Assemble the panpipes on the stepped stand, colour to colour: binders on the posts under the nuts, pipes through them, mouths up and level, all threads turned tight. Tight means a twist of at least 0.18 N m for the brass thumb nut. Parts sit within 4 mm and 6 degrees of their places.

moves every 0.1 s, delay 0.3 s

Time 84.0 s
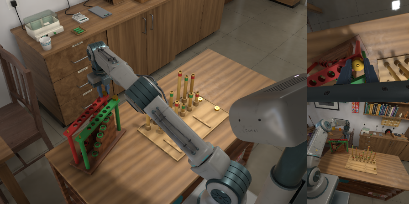C543 R446722499499600501580500560024e491657423

R502502500
hold
hold
R501500500500500500500
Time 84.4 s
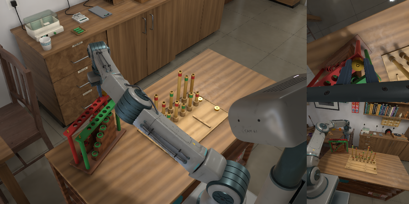C543 R446722499499600500589501545024e483666418

hold
hold
hold
R500500500
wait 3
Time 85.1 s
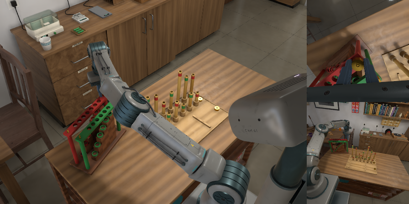C543 R446722499499600500589501545024e483667418

R501500500500500500510
hold
hold
hold
R500500500500497500500
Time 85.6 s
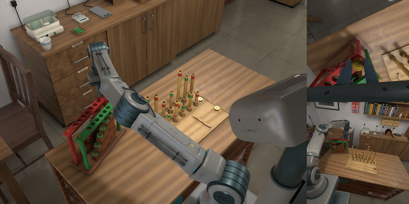C543 R446722499499600500589501545034e483667418

R500501500500478499500
R501502500500454500500
R501501500500441500500
R501500500500439500500
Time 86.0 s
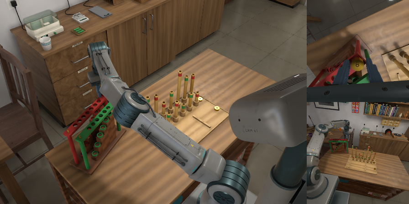C543 R446722499499600500587501549034e483667418

R500500501500439501500
R500500500500439501500e503495502
R500499500500438501500
R500500499500438500500
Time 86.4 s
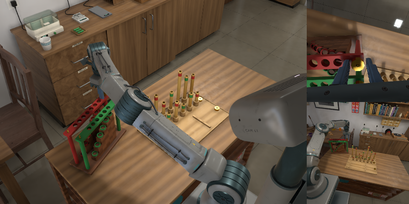C543 R446723499500600500511500599034e485663419

R500500500500438500500
R501500500500439500500
R500499500500439500500
R500499500500438500500e505496504
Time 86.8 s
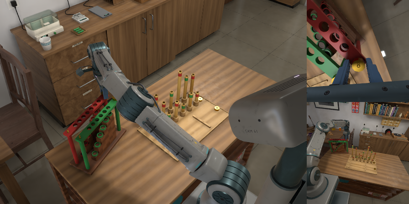C543 R446723499499600500437499578034e487661420

R500499501500438500500
R500501500499439500500
R500500500499439500500
R501500500500438500500e505495503
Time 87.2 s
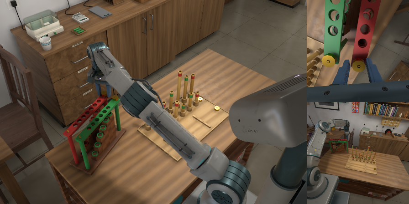C543 R446723499500600501400500499034e490659422

R500499499500438501500
R500500499500439500500
R500500501500439500500
R500500500500438500500
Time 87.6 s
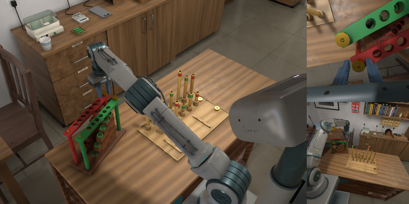C543 R446723499500600500438500421034e493656424

R500499500500438500500e506496504
R500500500500439500500
R500500500500439500500
R500500500500438500500
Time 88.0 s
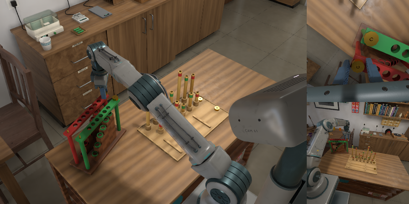C543 R446723499500600501523501403034e496655426

R501499500500438500500
R500499500499439500500e506499504
R500500500499439500500
R499501500500441500500
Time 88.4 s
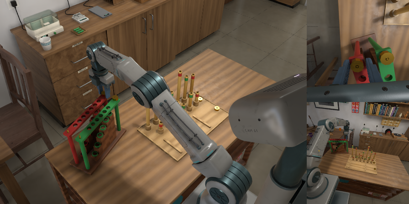C543 R446723499500600501595500468034e499653429

R500500500500461501500
R500499500500484501500
R500500500500497500500
R500500500
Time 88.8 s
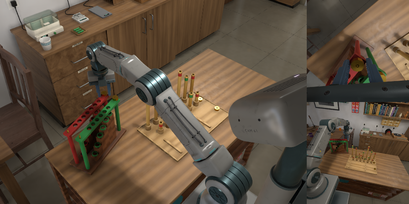C543 R446723499500600501592500539034e501653431

R500500500500501500466
hold
R500500500500500500500
hold
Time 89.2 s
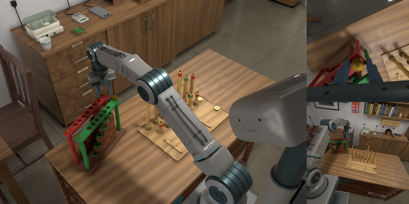C543 R446723499500600501589500545034e502653431

R501500500500503500500
R501500500500522500500
R501500500500544500500
R501500500500556500500
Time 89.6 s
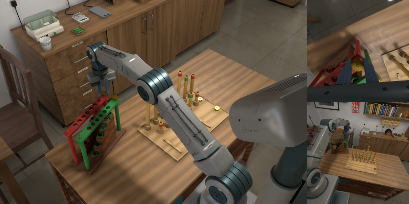C543 R446723499499600501589500545024e502653431

R501500500500559500500
R501500500500559499500e490504493
R501500500500560499500
R502501500500560499500
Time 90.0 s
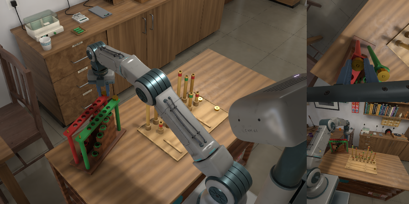C543 R446723499499600501599501484024e499653429

R502501500500559499500
R502501500500559499500
R502501499500559499500e491505494
R502501499500559499500
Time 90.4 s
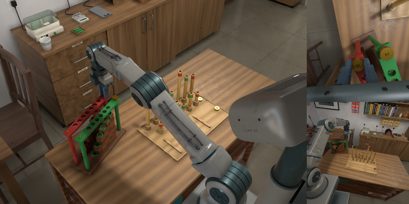C543 R446723499499600501542501409024e496654426

R503501499500559499500
R503501499500560499500
R503501499499560499500
R502501499499559499500e492508495
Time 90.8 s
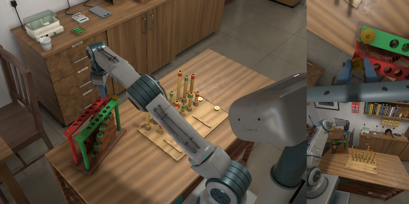C543 R446723499499600501469501405024e493656424

R502501499499559499500
R502501498500559499500
R502501498500559499500
R502501498499559500500
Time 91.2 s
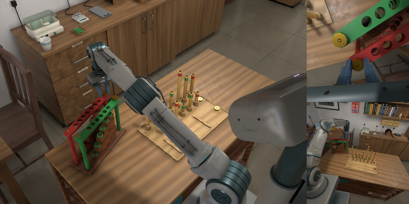C543 R446723499499600501408500462024e490658422

R502501499499559500500e493507496
R502501499500559499500
R501501499500560499500
R501501499500560499500
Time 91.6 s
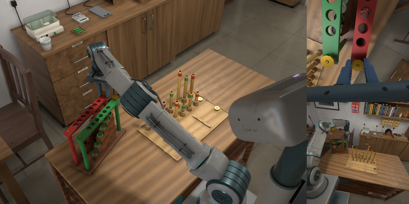C543 R446723499499600501411499545024e488660421

R501501499500559499500
R501501499500559500500
R501501499500558500500e493508497
R501501500499547500500
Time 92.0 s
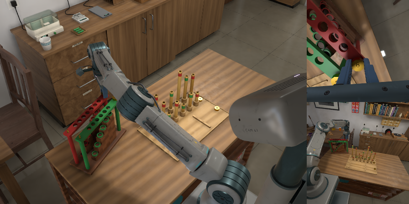C543 R446723499499600501477499597024e486663419

R501501500499534500500
R501501500500519499500
R501501500500508499500
hold
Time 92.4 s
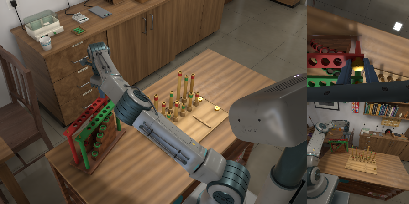C543 R446723499499600501548500588024e484665418

R501501500500501500500
hold
hold
R500500500500500500500
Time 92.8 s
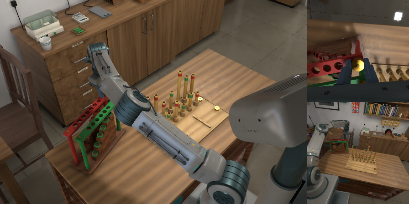C543 R446723499499600501558500582024e484665418

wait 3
R500500500500500500512
hold
hold
R501492500
R502481500
R507470502500498500500
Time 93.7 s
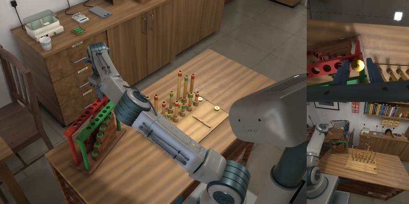C543 R446723499499600501558500581036e484665418

R513464503500493500500
R526473505500486500500
R539490507499478500500
R547507509499469500500
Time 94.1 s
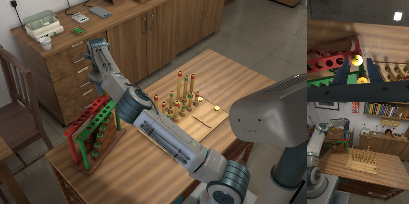C543 R448714499499600501556499583036e487661419

R550515510500462500500e510483497
R551519510500455500500e512485500
R551519510500449500500e516484506
R551519510499445501500e520484509
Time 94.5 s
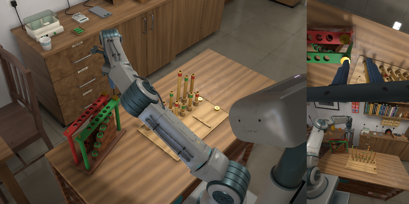C543 R464711502499600500523500597036e491652418

R551518510499444501500
R550518510500445500500
R550518510500445500500
R551519510500445500500
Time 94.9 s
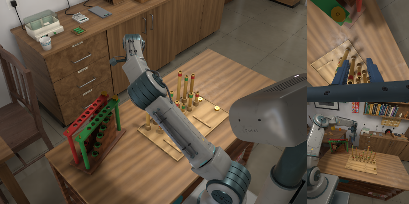C543 R486719507499600500451500587036e500646421

R551519510500445501500
R551519510500445501500e529495518
R550518510500445500500
R550518510500445500500
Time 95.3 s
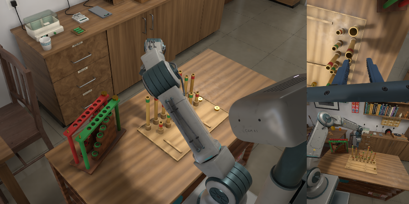C543 R510729512500600499401500516036e512641429

R551518511500445500500
R551519511500445501500
R550519510500445501500
R550519510501445500500e536505518
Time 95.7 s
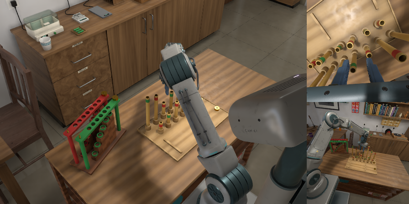C543 R529736515500600499414500448036e526640437

R551519510501445500500e536507517
R550519511500447500500e539509517
R551518511500449501500e541511516
R551518511500455501500e540514514
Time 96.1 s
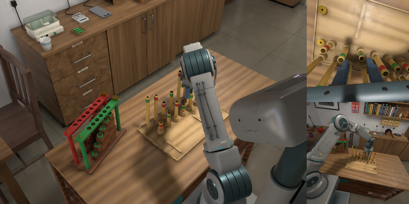C543 R551744520501600500477500403036e541642445

R550519510501462500500
R545523509501471500500
R539529508501479500500
R526530505500488500500
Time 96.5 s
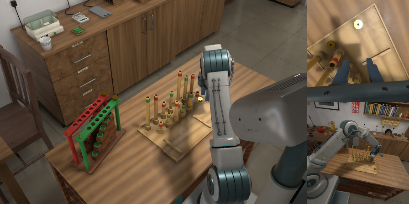C543 R573752524500600500545500411036e558648451

R512527502500495500500
R502517501
R499507500
hold
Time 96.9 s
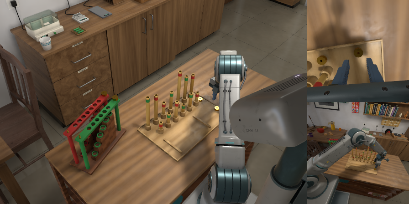C543 R587763527500600500567500426036e568657456

hold
R500507499500499500500
R500515499
R500519499500500500500
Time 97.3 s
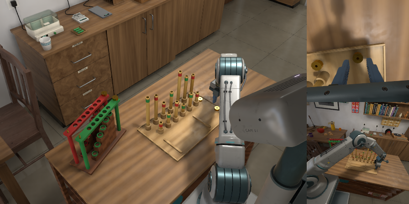C543 R587767527500600501568500426036e568658457

R500517500
R500513500
R500509500500500500464
R500504500
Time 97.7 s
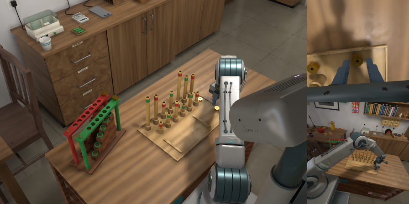C543 R587773527500600501568500427036e568661459

hold
hold
R500498500
R499489500
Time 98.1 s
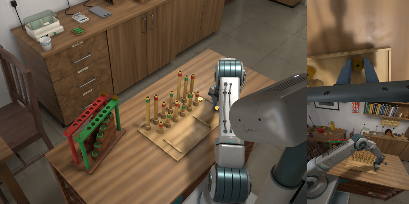C543 R587776527501600501568500427024e568663459

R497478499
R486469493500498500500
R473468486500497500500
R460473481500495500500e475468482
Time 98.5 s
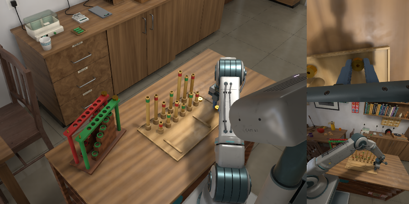C543 R586771527501600501568500427024e568660458

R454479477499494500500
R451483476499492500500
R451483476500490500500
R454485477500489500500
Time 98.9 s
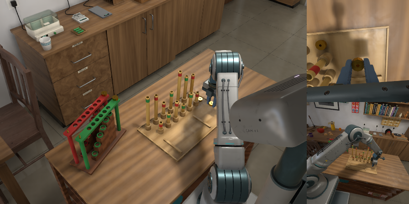C543 R571760519500600501573501431024e559647451

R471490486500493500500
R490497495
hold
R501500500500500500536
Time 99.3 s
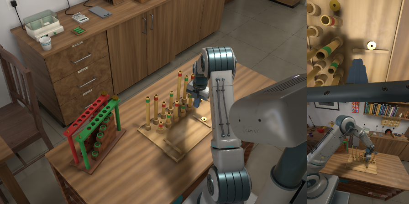C543 R553754511501600502581500442000e551638443

R503502500499500501500
R508507500497501503500
R513510499493502507500
R512510498489502510500
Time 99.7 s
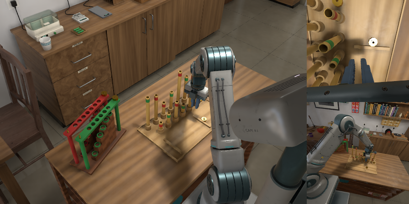C543 R554755511500600500581501441036e552638443

R512509497487502512500
R511510498486503513500
R511509498485503513500
R511509497484503513500
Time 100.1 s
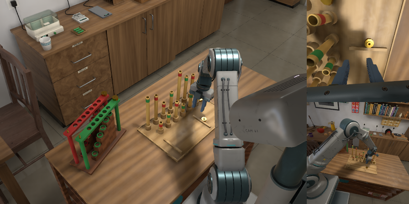C543 R559758510487598487579502439036e561645449

R510509497484502512500
R510509497485503512500
R509510498486503512500
R508512498486502511500
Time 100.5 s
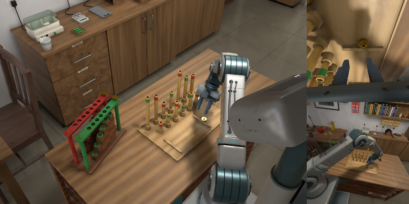C543 R564762509469589467576503435036e572659457

R504514498489501509500
R501514498493501506500
R500509499496501503500
hold
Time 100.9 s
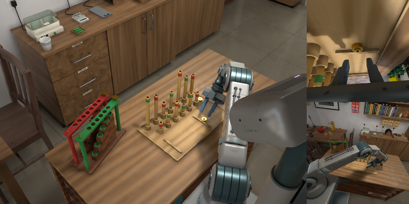C543 R566768508454574451574502433036e580677463

hold
hold
hold
hold
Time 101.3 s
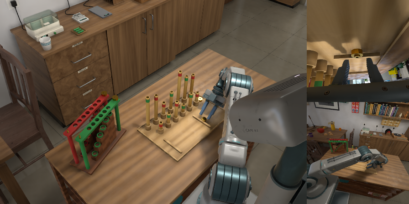C543 R566770508452572450573501432036e581682464

R500506499
R500511499501500499500
R500512500
R500508500
R500505500
